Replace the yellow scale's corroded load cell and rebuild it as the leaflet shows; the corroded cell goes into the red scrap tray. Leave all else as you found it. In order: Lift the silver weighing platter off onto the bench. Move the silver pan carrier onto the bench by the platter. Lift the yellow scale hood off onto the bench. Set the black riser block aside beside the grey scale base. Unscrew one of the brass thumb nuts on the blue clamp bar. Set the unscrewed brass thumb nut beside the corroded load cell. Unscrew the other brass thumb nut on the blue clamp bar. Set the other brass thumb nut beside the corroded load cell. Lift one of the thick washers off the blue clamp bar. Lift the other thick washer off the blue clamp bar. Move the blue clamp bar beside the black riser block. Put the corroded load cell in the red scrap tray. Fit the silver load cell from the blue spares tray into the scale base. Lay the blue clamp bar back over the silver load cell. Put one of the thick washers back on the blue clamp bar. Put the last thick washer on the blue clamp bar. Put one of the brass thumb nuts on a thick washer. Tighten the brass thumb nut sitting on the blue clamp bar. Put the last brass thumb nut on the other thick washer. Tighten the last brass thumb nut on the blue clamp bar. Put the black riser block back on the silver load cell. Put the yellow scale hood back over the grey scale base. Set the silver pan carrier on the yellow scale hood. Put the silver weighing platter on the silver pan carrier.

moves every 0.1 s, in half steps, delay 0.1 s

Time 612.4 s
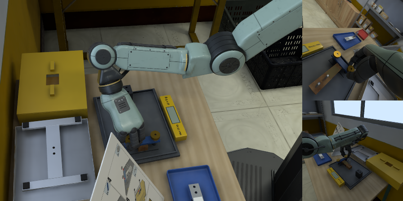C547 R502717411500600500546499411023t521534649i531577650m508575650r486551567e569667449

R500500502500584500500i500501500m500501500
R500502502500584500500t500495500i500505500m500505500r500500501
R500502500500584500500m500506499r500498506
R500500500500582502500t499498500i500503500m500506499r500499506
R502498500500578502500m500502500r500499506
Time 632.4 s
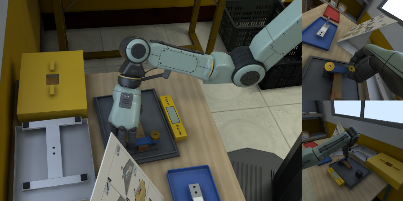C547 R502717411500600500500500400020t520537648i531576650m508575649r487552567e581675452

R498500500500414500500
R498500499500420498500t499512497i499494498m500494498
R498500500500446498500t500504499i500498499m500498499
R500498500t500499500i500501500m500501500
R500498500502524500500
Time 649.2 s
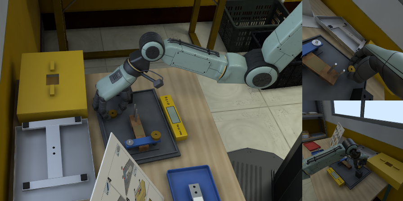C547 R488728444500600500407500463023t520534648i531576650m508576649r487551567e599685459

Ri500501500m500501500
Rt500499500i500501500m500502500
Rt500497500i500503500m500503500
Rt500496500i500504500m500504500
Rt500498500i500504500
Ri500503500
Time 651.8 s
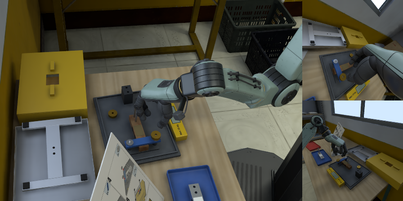C547 R520706418499600501424499564034t519529648i531583649m508583649r487548579e611688443

R514544488500512498500
R507528496
R502510500500502500500
hold
hold
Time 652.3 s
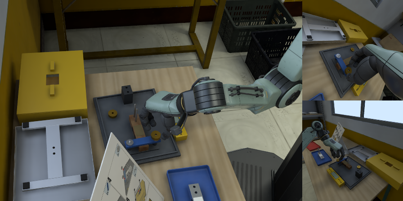C547 R522712416500600501428499569034t519529648i531583649m508583649r487548579e613688443

hold
R498514500
R496526501498500499500t500501500m500499500
R499526502t500504500i500497500m500496500
R500518500i500493500
R500508500t500504500i500491500m500496500
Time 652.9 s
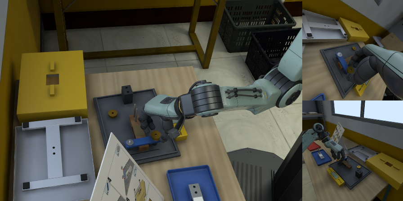C547 R522717416501600500428501569030t519532648i531581649m508580649r487548579e614689444

R500502500t500504500i500497500m500496500
Ri500497500m500496500
R500500500500494500500t500499500i500501500m500501500
R500500500500466500500t501506499i499497500m500498499r500500499
R500500500500436500500t501513497i499495499m500495498r500500497
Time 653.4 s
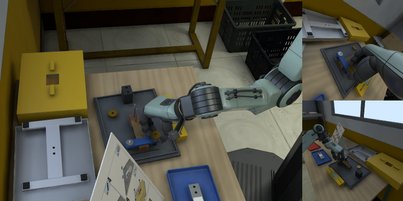C547 R522718416501600500424501565024t519534649i531576650m508578650r487548579e616689445

R501500504499426502500t501517495i499492498m500492497r500500496
R501500504499428502500
R499500504500430502500t500517495i499492497m499492497r500500496
R499500504498432500500
R499498504498434500500r500500497
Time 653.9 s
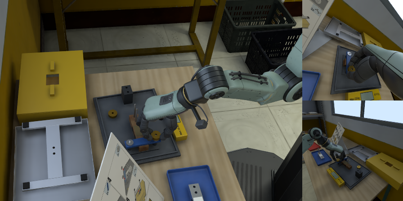C547 R522718416501600500400501503019t521536648i531574649m508576649r487548574e625691454

R499498504499434502500t499517495m500493498r500501497
R497498505499434502500
R497498503498436500500r500501497
R497500503500434500500
R495500503500430500500t498517495i498492498r500501498
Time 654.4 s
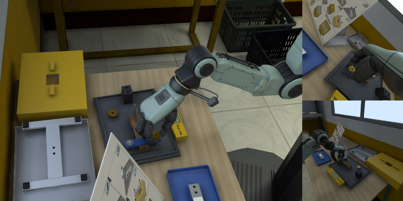C547 R522718416501600500418500443019t521536648i531574649m508576649r487549570e621691456

R495500503498428500500
R495500503498426500500
R492500502500420500500r500502499
R492500502500414500500
R492500502500408498500
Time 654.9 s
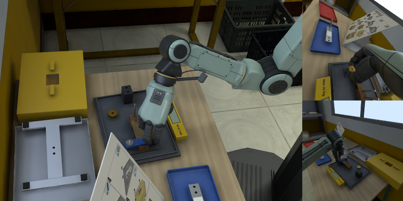C547 R522718416500600500477500403019t521536648i531574650m508576649r487551568e603687456

R492500500500418498500t498510498i499495499m500496499
R492498500500450500500t500502500i500499500m500499500r500499500
R494498499500494500500t500499500i500500499m500501500
R496500499500546500500i500500499
R498500500500582500500t498499500m500501500
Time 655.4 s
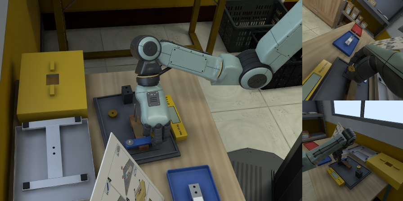C547 R521718417500600500517500401023t523534649i531576650m508577650r487551567e596684455

R500500502500590500500t499499500i499500500m500501500
R500500500500584500500t500497500i499503500m500504500
R500500500500578500500
R500500500500574502500
R502500500500572502500t499500500i500503500r500499505
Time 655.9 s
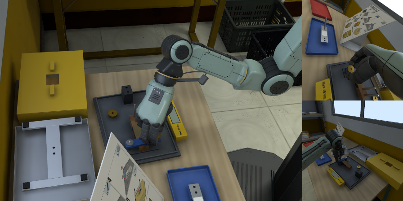C547 R521718417501600500440501420029t521531649i530579650m508580650r487551567e616690456

R504500499500568502500t499500500m500501500r500499506
R504502499500564502500r500499506
R501502498500564500500r500499506
R500502498502564500500t499500500r500499505
R501502498502564500500r500499504
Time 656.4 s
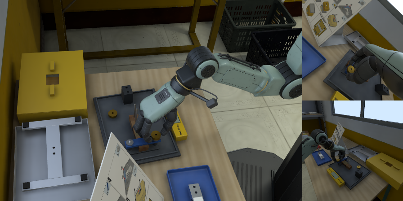C547 R522717417501600499404500473031t520531649i530582650m508581650r487549576e625692455

R501500498502564500500
R502500500502566500500r500500501
R501502498502570500500r500500501
R500502498502572500500t500502500i500499500m500499500
R500502498501576498500t500505500i500496500m500495500
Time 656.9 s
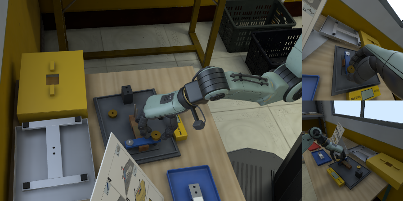C547 R522718416500600499407500537031t520531649i530582650m508581650r487549579e620691449

R500500498501580498500t500505500
R500500498501564498500t500500499i500496500m500495500
R500500498501536498500t501499500i500496500m500496500
R500500500501492498500t500501500i500499500m500499500
R502500500500446498500t501508499i500499500m500497499r500500499
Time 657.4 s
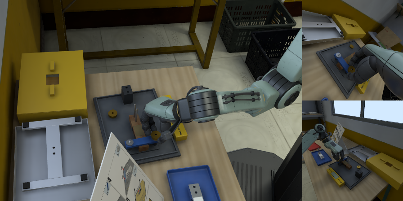C547 R521718416500600500438500578025t519532649i530576650m508576650r487548579e612688442

R502500501500424500500t501514497i500497499m500495498r500500496
R502500501500422500500t501518495i499494498m500492497
R500500502500426500500i499494498m499492496r500500496
R499500502498430500500t499517495i499493498m499490496r500500497
R499500504499432502500r500500497
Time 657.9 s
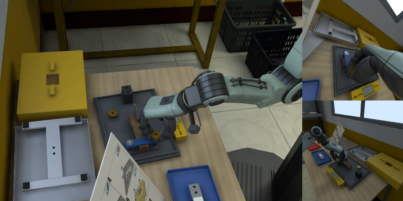C547 R522718416501600500402501521020t521536648i530575649m508576649r487549575e623691452

R499500504499434502500m500491497r500500497
R499500504498434500500r500501497
R497500503500434500500
R497500503500434500500t498517495r500501497
R497500505498434500500
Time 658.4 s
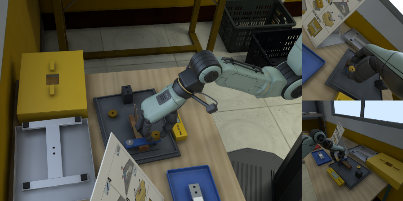C547 R522718416501600500409501459020t521536649i530574649m508575650r487549570e623691455

R497500503498434500500
R495500503498432500500t497517495r499502499
R495500503500428500500
R494500501500422500500
R494500501500416500500
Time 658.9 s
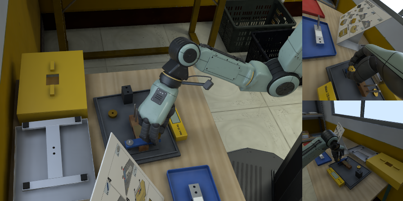C547 R522718416500600500454500411020t521536649i530574649m508575650r486552568e610689456

R492500502500412498500
R492500502500410498500t497516496i499495499m500492497
R492500500498432499500t498507498i500498499m500496498
R494498499498466499500t500499500i500499500m499500500
R494500499500516500500i500500499m499500500
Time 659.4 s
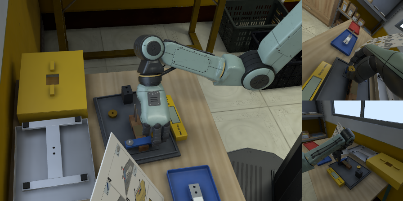C547 R522718417500600499523499403021t522536649i531575649m509576650r486552568e592682454

R496500499502564500500t499499500i499500500m500501500
R500500500500586500500i499500500
R502500501498586500500t500499500i499501500m500502500
R502500501500582500500t500496500i500503500m500504500
R500500500500578502500
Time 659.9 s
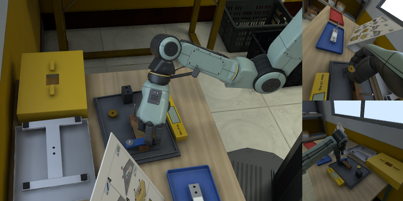C547 R521718417501600499461500408025t521533649i530578650m508578650r486552568e611689456

R501500498500574502500i500502500r500500501
R502500500500570502500t499500500i500501500m500502500r500498505
R502500500500566502500i500501500r501497508
R502500500502564500500r501497508
R501502498502564500500r500499506
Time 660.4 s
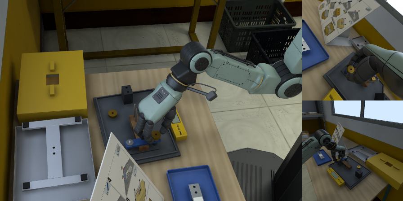C547 R522717417501600499411500454032t520530649i530581650m508582650r486549574e624691455

R501502498502564500500t499500500r500500504
R501502498502564500500
R500500498500564502500
R500500498502566500500
R502502500501570498500
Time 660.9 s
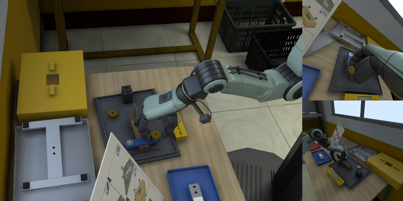C547 R522717416500600499401500516032t520530649i530581650m508582650r487549579e623691452

R501502498502574500500t500504500i500497500m500497500
R500502498501578498500t500506500i500496500m500495500
R500500498501578498500i500496500m500495500
R500500498501554498500t500501500i500495500m500495500
R500500498501526498500t500503499i500499500m500499500
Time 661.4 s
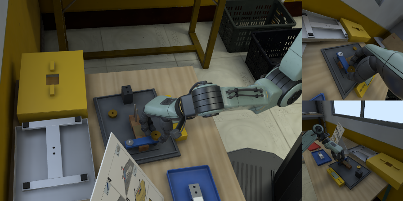C547 R522718416499600499435500576024t519534649i530577650m508578650r487549579e612688442

Rt501509497i500498499m500496498r500500498
Rt502516496i499496498m500494497r500500496
Rt502518495i499494498m500492496
R500498500t501514496m500492497r500500497
Rt501511497i500496499m500493497r500500497
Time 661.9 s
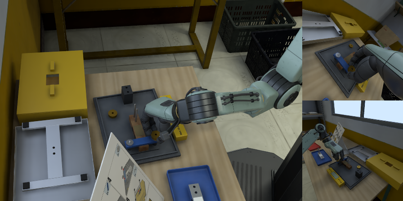C547 R522718416500600500440500580020t520537648i530575649m508577650r487549576e611687441

Rr500500497
Rm499494498r500501497
Rr500501497
hold
Rr500501497
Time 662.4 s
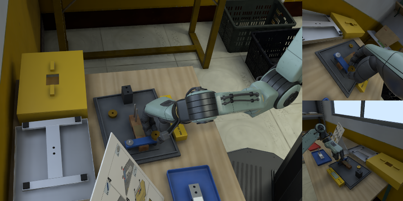C547 R522718416500600500440500580020t520536648i531575649m508577650r487550571e611687441

hold
hold
R500498502500466500500r500501498
R500498502500428500500
R500496502500420500500t500512497i499497499m500493497
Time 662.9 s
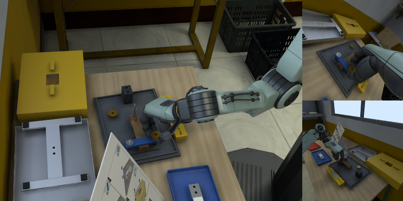C547 R522718416501600500426501567020t520536648i531574649m507577650r487551568e616689445

R499498502499424502500t500514496i499496499
R499498502499428502500t499516495i499494498m500492496
R499498502499432502500m500492497
R499498502498434500500
R499496502498434500500i499495499
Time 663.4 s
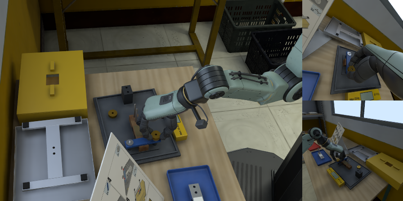C547 R522718416501600500400501503019t521536648i531574649m507576649r487551567e625691454

R497498503499434502500
R497498503499436502500
R497498503498436500500
R497498503500432500500
R497498503500430500500
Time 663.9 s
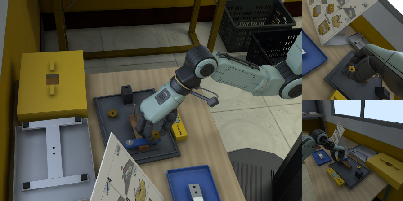C547 R522718416500600500417500444019t521536648i531574649m507576649r487551567e621691456

R494498501498428500500
R494498501498424499500t497516495
R494498501500420498500
R494498501500416500500
R494498499500410500500
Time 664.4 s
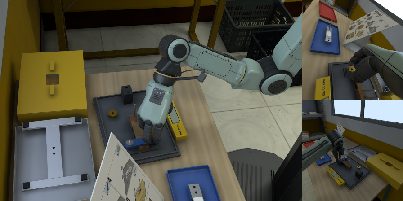C547 R522718417500600500476500403019t521537648i531574649m507576649r487551567e603687456

R494498499500418498500t498510497i499496499m500495498
R494496499500448498500t499502500i500499500m500499500
R496496499500488500500t500499500i500501500m500501500
R496498499500542500500
R498500500500580498500t499499500m500501500
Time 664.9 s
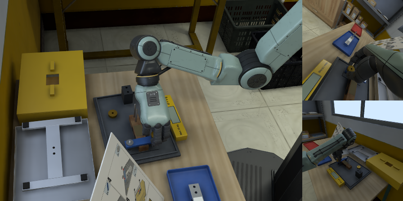C547 R521717416500600500518500402023t522535649i532577650m507577650r487551567e595684455

R502500501500588500500i499500500m500502500
R502500501500586500500t500497500i499502500m500504500
R502500500500580500500i500502499m500503500
R502500500500574502500t501498499i500502499
R502500500500572502500t500499500r500499502
